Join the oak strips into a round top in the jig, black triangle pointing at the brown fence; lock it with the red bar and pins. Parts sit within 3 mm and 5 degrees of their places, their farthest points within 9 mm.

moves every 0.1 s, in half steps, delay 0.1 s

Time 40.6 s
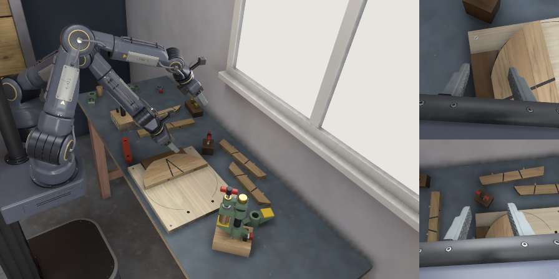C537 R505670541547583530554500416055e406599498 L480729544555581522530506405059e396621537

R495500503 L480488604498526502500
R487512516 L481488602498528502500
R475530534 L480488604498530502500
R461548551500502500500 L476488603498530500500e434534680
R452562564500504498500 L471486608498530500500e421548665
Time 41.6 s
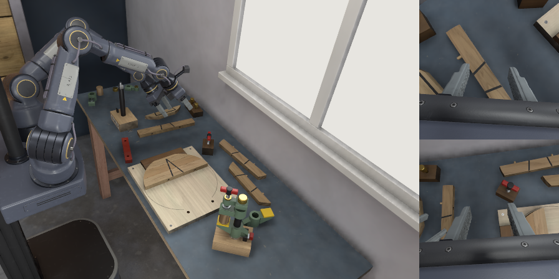C537 R488694565549583529551500414055e396612518 L465723599556582488476502403059e360640612

R452574564500502500500 L435490587498526500500
R452576562500502498500 L430492581498524500500
R452578562502504498500 L426494579500522500500
R455576560 L427496575500522502500
R457578559500502500500 L430500571498520502500
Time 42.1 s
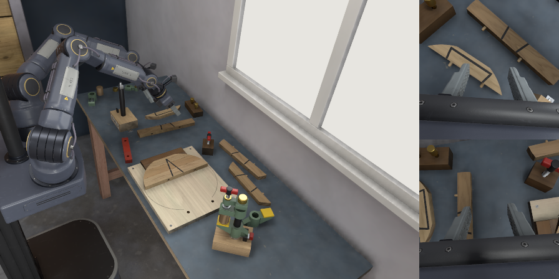C537 R475715583550582527548500412055e387630532 L446721623551582475455501410059e341651621

R460582553500502500500 L446510554498516500500
R464584548 L464516535500510500500
R475570532502502498500e485576525 L485512515
R489550514e495552515
R495526503e503524507
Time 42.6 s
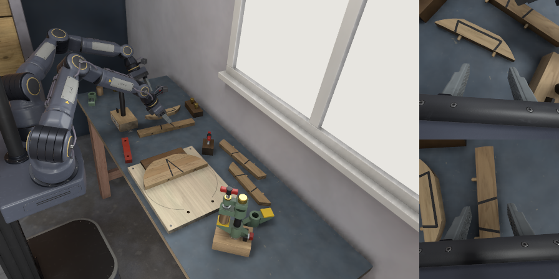C537 R467736596551582526546500411055e382649540 L436724635548582469447499415059e337656623

Re504510503 L499498496
hold
hold
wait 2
R501498496 L501498496
R503498495 L501498494
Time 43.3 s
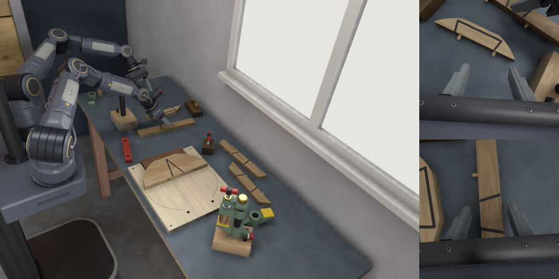C537 R466739596551582527546500411055e382650540 L436724634548582469447499415059e337656623

L501498494
hold
hold
R498518498
R498536498
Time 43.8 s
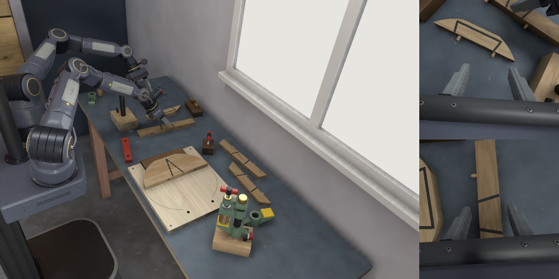C537 R467739596551582527546500411055e383651540 L436724634548582469447499415059e337656623

R499544496500500502500
R498538498
R498522498
hold
hold
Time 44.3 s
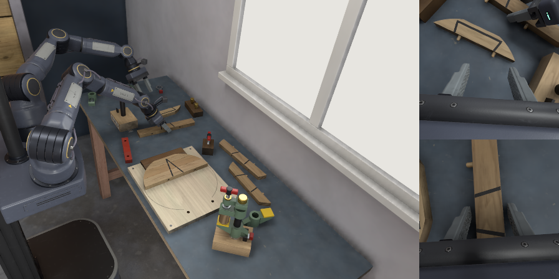C537 R467748596551582527546500411055e384656541 L436724634548582469447499415059e337656623

R499498496500500500460
R499498496500500500460
R500498498500500500460
hold
R500498498500500500460
hold
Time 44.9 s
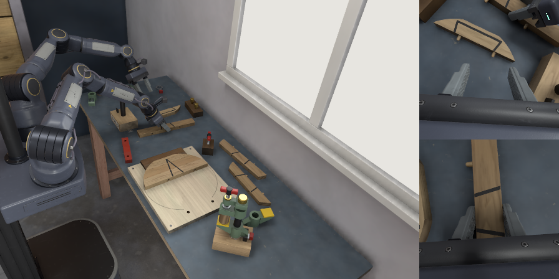C537 R467748596551582526546500411040e384656541 L436724634548582469447499415059e337656623

R498494498
R498476498
R500452492
R502436470
R504432444
R507450416502498498500
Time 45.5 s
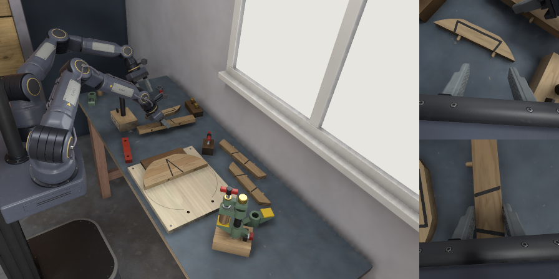C537 R467738592551582527547500412040e384643538 L436724634548582469447499415059e337656623

R507476395500498500500
R509494389500498500500
R508500391500498500500
R509502389
R506500391498498502500
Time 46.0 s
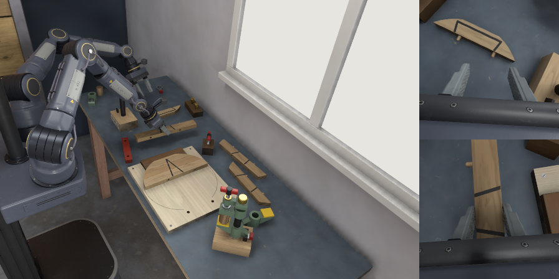C537 R469734564550582528549500413040e403620523 L436724634548582469447499415059e337656623

R506498391
R510498392500498500500e601464415
R520496394500496500500e601472407
R530494394500496500500e587482404
R538496398500496500500e573490405
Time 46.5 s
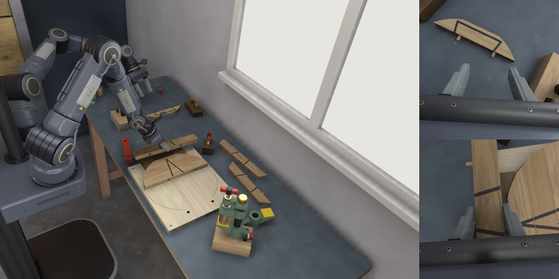C537 R473733535549582529551500414040e428610499 L436724634548582469447499415059e337656623

R545496403
R549498404500498500500
R551498404500498500500
R550502406500498500500
R550508408500498500500
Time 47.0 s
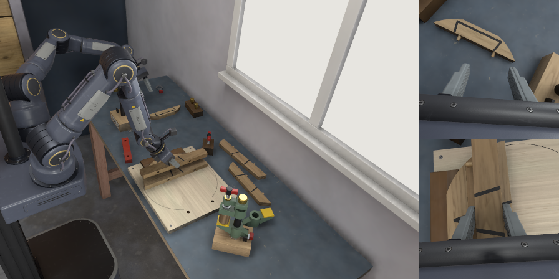C537 R486733509549582531554500416040e443610471 L436724634548582469447499415059e337656623

R536516434
R521520457
R508514481
hold
R498498500
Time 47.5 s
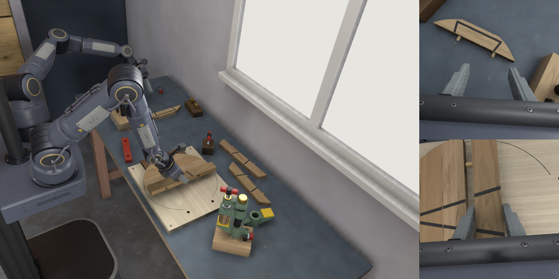C537 R493737496548582531554500416040e448614461 L436724634548582469447499415059e337656623

hold
hold
hold
R498500500
hold
R498498500
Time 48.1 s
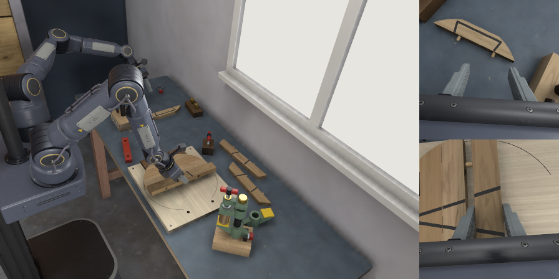C537 R492737497548582531554500416040e448614462 L436724634548582469447499415059e337656623

hold
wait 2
R498508498502498500500
R496518497
R496522497
R496520497500500500510
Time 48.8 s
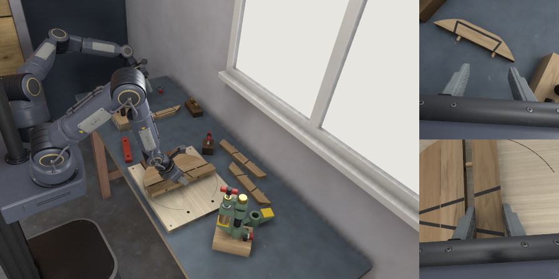C537 R492741496548582532555501416040e451617461 L436724634548582469447499415059e337656623

R498514498500500500506
R498508498
hold
hold
hold
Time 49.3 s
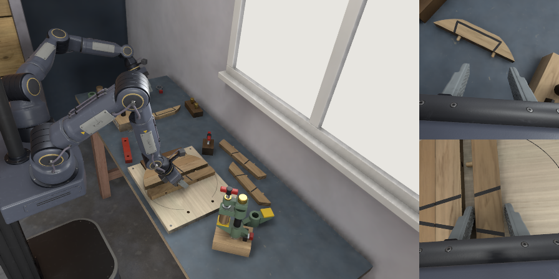C537 R492743496548582532555500416046e453619462 L436724634548582469447499415059e337656623

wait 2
R498484500
R498468498
R501462496
R506468493500500500460
R529478477504500503460
